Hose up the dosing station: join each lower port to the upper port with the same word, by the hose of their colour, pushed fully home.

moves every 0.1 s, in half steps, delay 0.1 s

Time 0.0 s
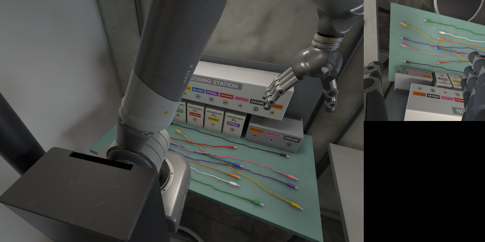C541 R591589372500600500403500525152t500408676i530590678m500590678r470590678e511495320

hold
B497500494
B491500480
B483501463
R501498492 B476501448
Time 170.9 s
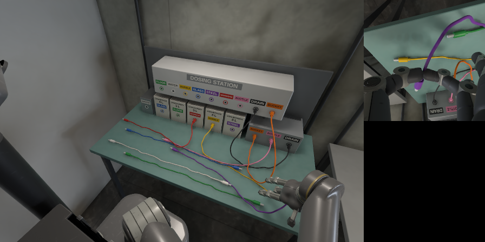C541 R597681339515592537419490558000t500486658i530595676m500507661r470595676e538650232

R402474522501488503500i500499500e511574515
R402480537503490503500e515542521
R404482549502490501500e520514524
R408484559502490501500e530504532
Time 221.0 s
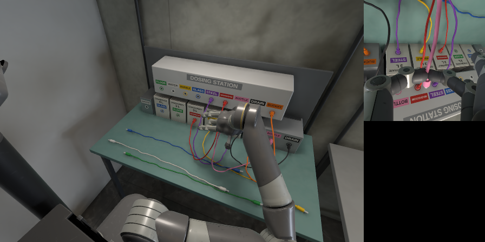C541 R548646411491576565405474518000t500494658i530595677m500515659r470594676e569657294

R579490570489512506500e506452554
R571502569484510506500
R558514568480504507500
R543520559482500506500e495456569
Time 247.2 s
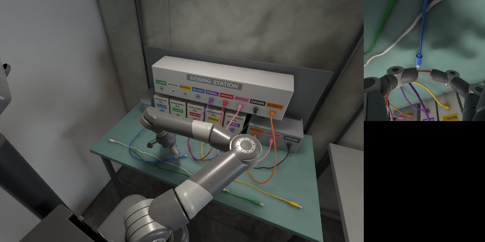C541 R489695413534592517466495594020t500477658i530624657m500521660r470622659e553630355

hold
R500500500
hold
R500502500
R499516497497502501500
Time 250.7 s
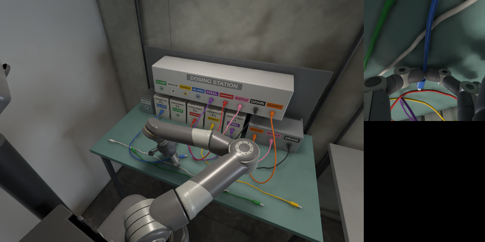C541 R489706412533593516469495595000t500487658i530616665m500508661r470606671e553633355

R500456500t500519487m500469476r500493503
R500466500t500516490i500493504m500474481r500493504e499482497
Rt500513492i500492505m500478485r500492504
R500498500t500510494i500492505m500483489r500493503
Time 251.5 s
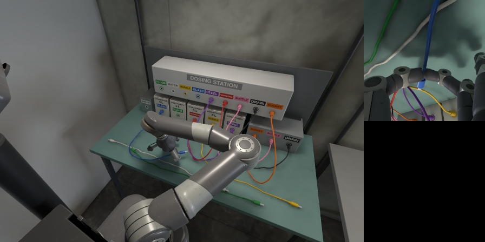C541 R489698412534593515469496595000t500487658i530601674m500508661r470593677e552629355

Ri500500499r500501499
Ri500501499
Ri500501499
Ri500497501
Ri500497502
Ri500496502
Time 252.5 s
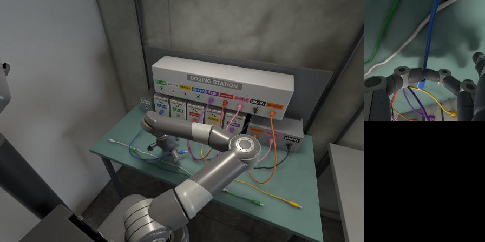C541 R489698412534593515469496595000t500487658i530597675m500508662r470594676e552629355

R495466513500490500500
R493458523500484500500
R494454534502476501500t500511493i500499500m500481487e495478496
R498444540503470497500t500513491m500478484e494472493
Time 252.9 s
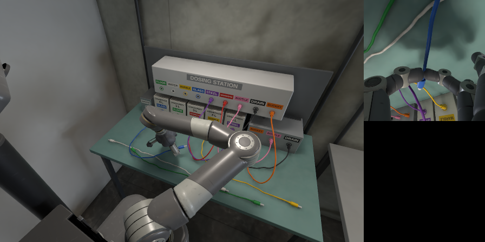C541 R487689418532593519457496590000t500487658i530595677m500508662r470594676e551623355

R504432543505468493500t500515490m500475482e495462487
R510426543506466492500t500517489m500472479e495458481
R515426543506466492500t500519487m500470476e499462476
R519426543508468490500t500521485m500467473e503466471
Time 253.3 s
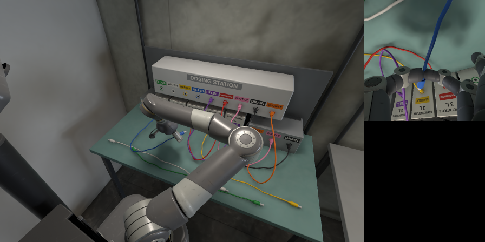C541 R490673427531590531435496576000t500487658i530594676m500508661r470594676e550615351

R524428540510468491500e508476466
R528428542509466493500e515488465
R535428545508466497500
R539432547502466501500
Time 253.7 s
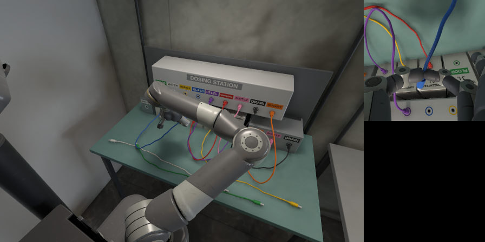C541 R496657437525586543418496557000t500488658i530594676m500508661r470594676e552611343

R545438549498466504500
R546446552494468504500e506508496
R542462554490472504500e496506514
R538490559484480506500e485502531
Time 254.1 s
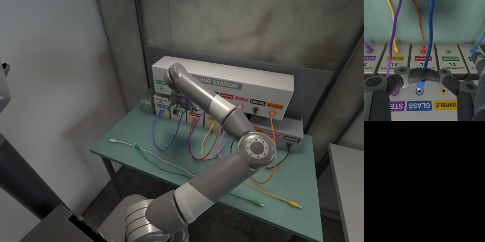C541 R504646447513589544407495538000t500488658i530594676m500508661r470594676e554612341

R533512557482488506500e479504541
R524522547485494505500
R515522532490498504500
R507512514495500502500t500519487i500499500m500469476
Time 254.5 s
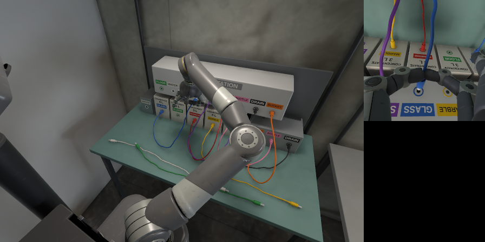C541 R511649459505594533405494530000t500488658i530594676m500508661r470594676e549612351

Rt500517488m500472478r500499501
Rt500514491i500495502m500476483r500495502
Rt500511493m500481487
R499500502t500510494i500498501m500482489r500498501
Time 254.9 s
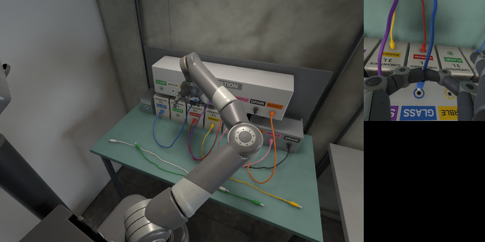C541 R511650459505595532405494530000t500487658i530591678m500508662r470591678e548612351

Ri500502500m500482488r500502499
Ri500503499r500503499
Ri500503499r500503499
R503496503
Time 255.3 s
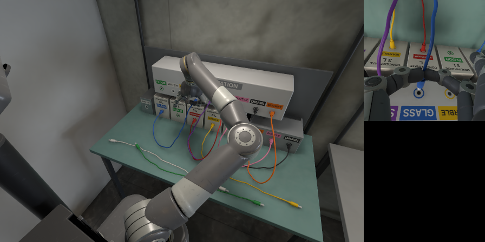C541 R511650459505595532405494530000t500487659i530593677m500508662r470593677e548612351

R507492509501496498500
R507492514
R506498516
R506506516502498501500
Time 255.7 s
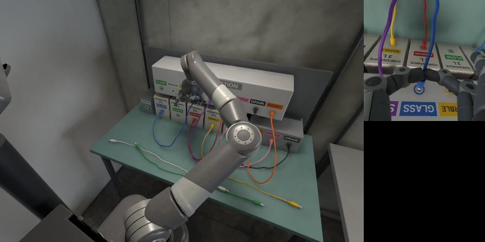C541 R512648462505594532404495529000t500487659i530594677m500508662r470594677e547611353

R505508515
R505506513500500500500
R504502512
R504498510t500512493m500480487
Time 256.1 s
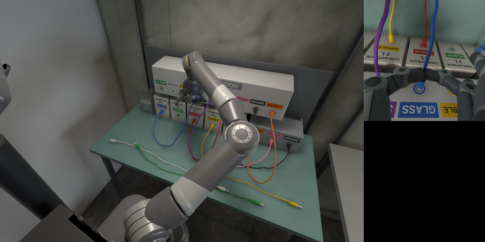C541 R513650464504594533404495528000t500487659i530594677m500508662r470594677e546612354

R505498509t500514491i500501499m500477484r500501500
R504498506t500516489m500475481
R502498505t500517488m500472478
Rt500519487m500469476
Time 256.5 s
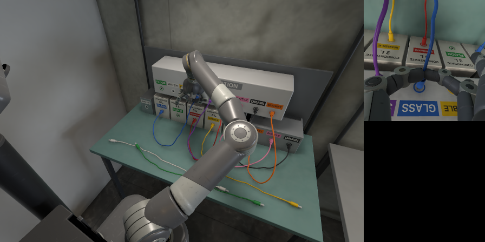C541 R514649465504594533404495528000t500487658i530594676m500508662r470595676e546612355

Rt500521485m500467473
Rr500499500
hold
hold
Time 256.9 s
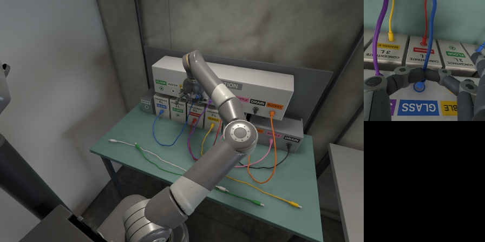C541 R514649465504594533404495528000t500488658i530595676m500508662r470594677e546612355

hold
hold
hold
R507502509
R510504517m500466472e497508512
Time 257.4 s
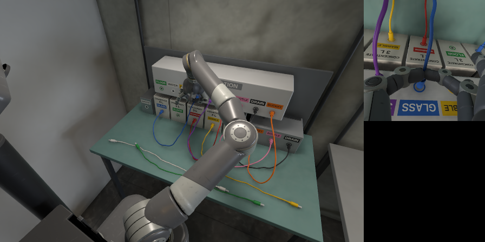C541 R514649466504594533404495528000t500488658i530595676m500508662r470594677e546612355

R512502522e494508515
R517502527e492504514
R513504525t500520486m500468474
R514504528t500518488i500501500m500470477r500502499
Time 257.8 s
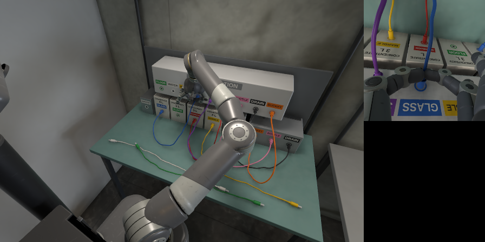C541 R515650467504595532404494528000t500488658i530595676m500508662r470594677e545613357

R514504528t500515490i500503499m500473481r500504498
R514504528t500513492i500505498m500476484r500506497
Rt500511493i500507497m500480487r500507497
Rt500509495i500508496m500483490r500508496
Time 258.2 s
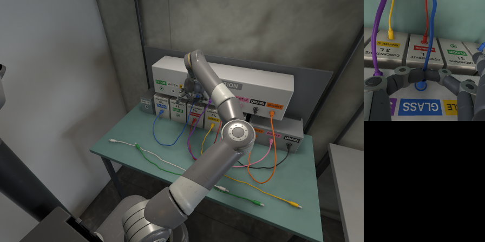C541 R515650468504594532404494528000t500488658i530598675m500508662r470598674e545613357

R513504525t500507496i500508495m500487492r500508496
R510504517t500505498i500508495m500491495r500508495
R505504509t500504498i500509494m500492496r500509494
R499502502i500508495m500491496r500508494
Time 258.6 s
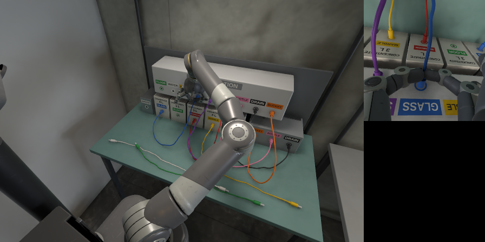C541 R515650468504594533404495528000t500487658i530608669m500509661r470608670e545613356

R497502497t500505497i500506496m500490495r500506496
R497500497t500506497
Rm500489494
Rt500507497m500488494
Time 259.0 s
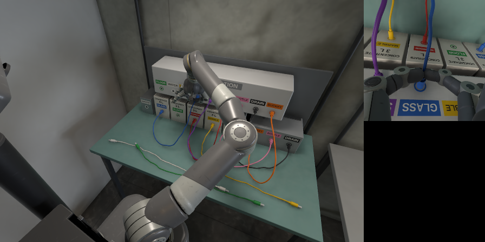C541 R514650467505594533404495528000t500487658i530615665m500508662r470615664e546612356

Rt500507496i500499501m500488493r500498501
hold
R501502503t500504497i500502499m500494495r500502499
R502502505t500496499i500507495m500504497r500508494
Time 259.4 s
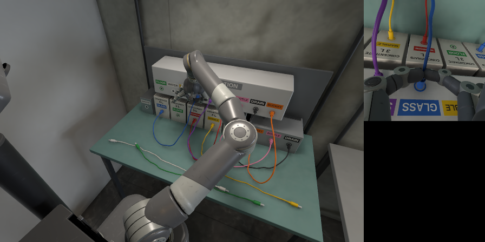C541 R514650467504594533404495528000t500487659i530614665m500508662r470614665e545612356

Rt500491500i500510492m500511498r500510492
R501498503t500490501m500513499
R500480500t500492500e495494502
R496462494t500497500m500505501e491484501
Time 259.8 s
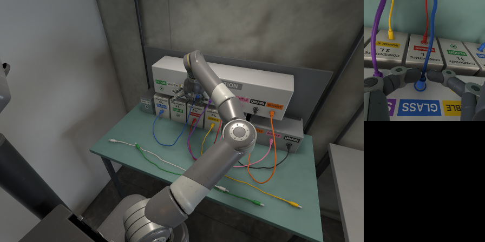C541 R515649467504594533404495528016t500479658i530624658m500518660r470623658e545612356

R483458484500496500500m500501500e492478494
R467464475500492500500e495478491
R444480462499484497500e501486487
R424500453499478497500e507496488
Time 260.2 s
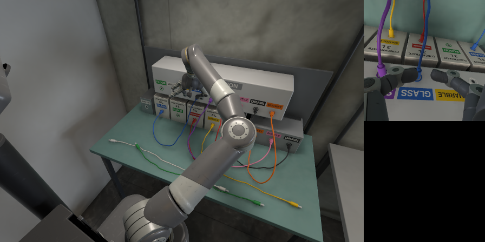C541 R509641463503594533403495523021t500477658i530624657m500521660r470624657e544608354

R416516452501478498500e510508491
R414526451500476500500e510514498
R413534453497476501500e508522506
R413538455497476501500e506524511
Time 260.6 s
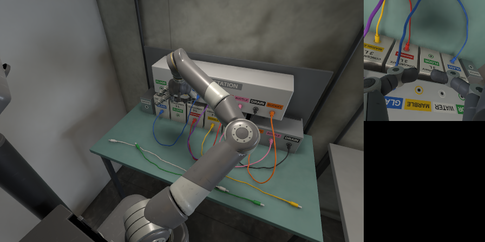C541 R490645453499594534400497506020t500477658i530624657m500521660r470624657e546610353

R414546458500476500500e505528515
R417550459500476500500e504532517
R419556460499476502500e500534522
R420558462499476502500e496536526
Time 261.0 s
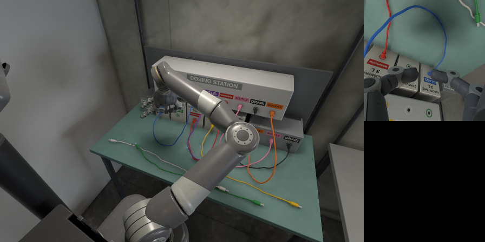C541 R471656443493594533401498487020t500477658i530624657m500521660r470624657e546617357

R422560463499476502500e492536529
R423562466499478502500e491538531
R425562467499478502500e485540535
R426564465499478502500e484540534
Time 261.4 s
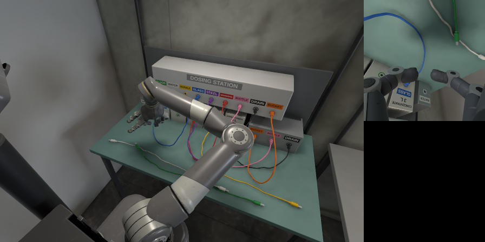C541 R454669436487594531405497470020t500477658i530624657m500521660r470624657e544625364

R428568466499478502500e482540534
R430568466499480502500e479542535
R440572473499482502500e481542531
R455572479499486502500e486544524
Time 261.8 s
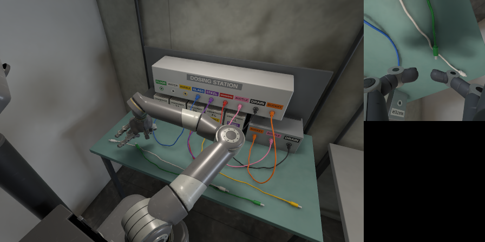C541 R437685428482594528410497456020t500477658i530624657m500521660r470624657e539633372

R475560487499492502500
R490544494
R498522499
hold
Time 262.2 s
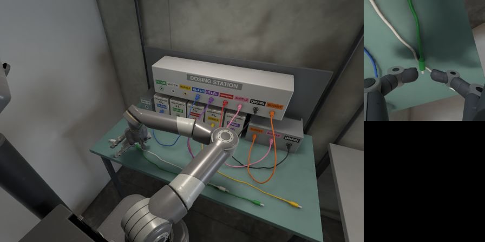C541 R432697426480594527413496451020t500477658i530624657m500521660r470624657e538639374

hold
hold
hold
R501512503500492500500
R502524505500484500500
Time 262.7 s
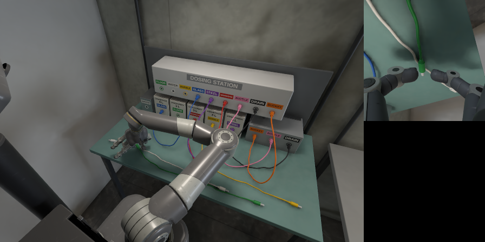C541 R432697426480594527413496450020t500477658i530624657m500521660r470624657e539639374

R503530508500482500500
R503530508500484500500e508526497
R501530503502490501500
R501530498502496501500
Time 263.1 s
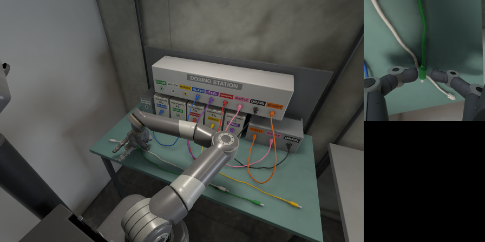C541 R433704428477594524420496440020t500477658i530624657m500521660r470624657e540644373

R500522494500498500500
R501512492
R501510492
hold
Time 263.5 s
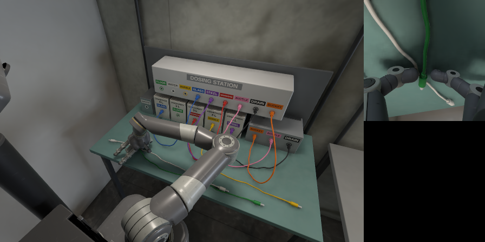C541 R433707427476594524421496438020t500478657i530624657m500521660r470624657e541645373

hold
Rt500499502
R502504494t500498502
R506498492
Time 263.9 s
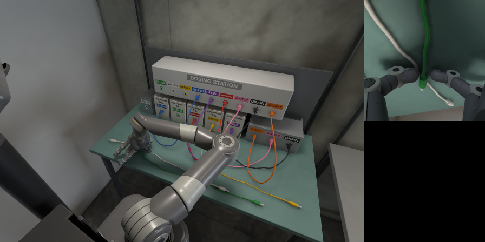C541 R433707427476594524421496438020t500478657i530624657m500521660r470624657e541645373

R508498492
R507506494t500498502
R504512495
hold
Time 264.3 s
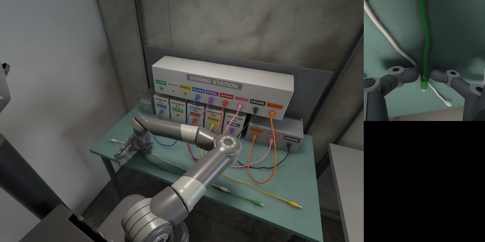C541 R434707426476594525421496438020t500478657i530624657m500521660r470624657e542645371

Rt500498503
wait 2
Rt500503502m500495501
Rt500503501m500495500
Rt500498501m500495500
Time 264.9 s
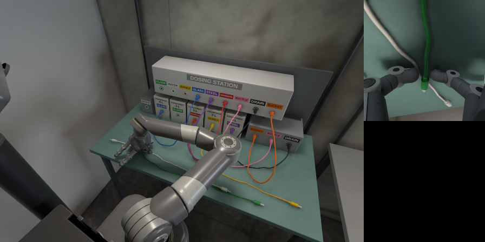C541 R434707426476594525421496438018t500479657i530624657m500520660r470624657e542645371

Rm500495500
Rm500495500
Rm500495500
Rm500495500
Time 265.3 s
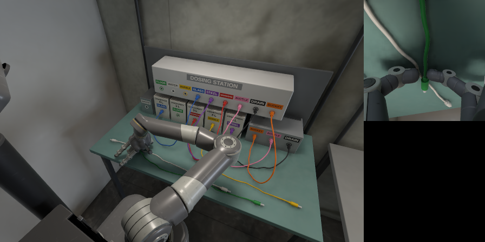C541 R434707425476594524421496438011t500479656i530624657m500513660r470624657e542645371

Rm500495500
Rm500495500
Rm500495500
Rm500495500
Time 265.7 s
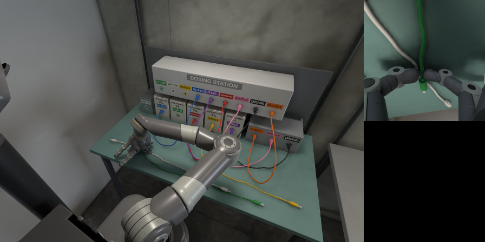C541 R434707425476594524421496438005t500479656i530624657m500508660r470624657e542645371

Rt500502501m500497498
Rt500509499i500497502m500488492r500495504
Rt500505502i500500499m500498500r500501500
Rt500505500i500499500m500491495r500499501
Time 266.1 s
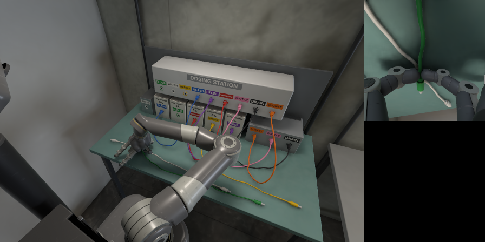C541 R434707425476594524421496439000t500481655i530624658m500504660r470623658e542645371

Rt500511495i500494505m500479485r500494505
Rt500519489i500494505m500469474
Ri500492506r500492506
Rt500518491i500492506r500492506
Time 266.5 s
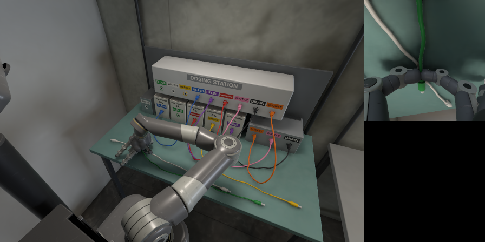C541 R435707425476594524421496439000t500483655i530618662m500503659r470617663e542645371

Ri500492505r500492505
Ri500492505r500492505
Ri500492505r500492505
R500494500t500518490i500492505r500492505e500502500
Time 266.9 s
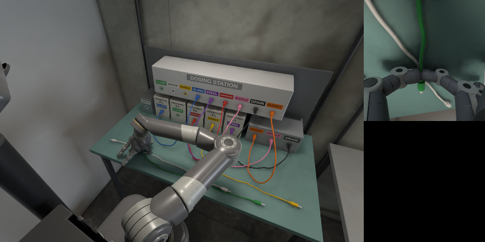C541 R434707425476594524421496439000t500484655i530613665m500503660r470608669e542645371

R500474500i500492505m500470475r500492505e500494500
R499458502t500518490i500492505r500492504e497482501
R500456500t500517491i500492505m500472477r500494503e501476498
R500468500t500514493i500492504m500476481r500494503e498480499
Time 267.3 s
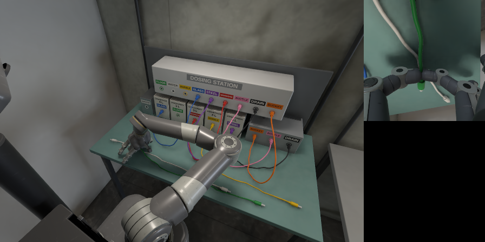C541 R434701425476594524421496439000t500484656i530605670m500503660r470599675e542642371

Rt500511495i500491504m500480486r500492503e497492501
Rt500508496i500491504m500484489r500494502
R500500500t500508496i500495503r500497501
Ri500497502r500501500
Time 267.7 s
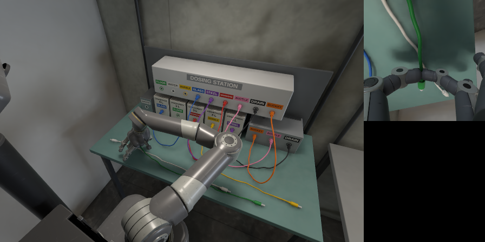C541 R434698425476594524421496439000t500484657i530595675m500503661r470591678e542641371

Rr500503499
hold
hold
Rr500501499
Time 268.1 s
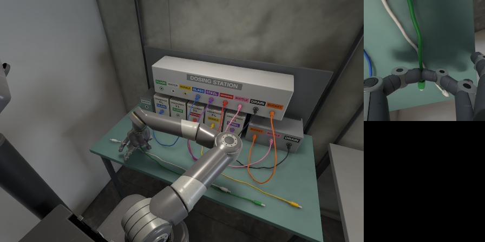C541 R434698425476594524421496439000t500484657i530594676m500503661r470593677e542641371

R502492501500502500500i500501500
R505476504500504500500
R514460512499510502500r500501500
R529450525499520502500
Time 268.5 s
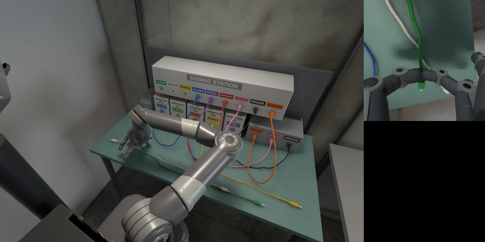C541 R435695426477594524420496441000t500484657i530595676m500503661r470594676e542639371

R540446534500528504500e508480486
R545448538502532505500t500509496m500483488e514486482
R548452542504534506500e512482481
R550460542505534504500t500511494m500480485e511484483
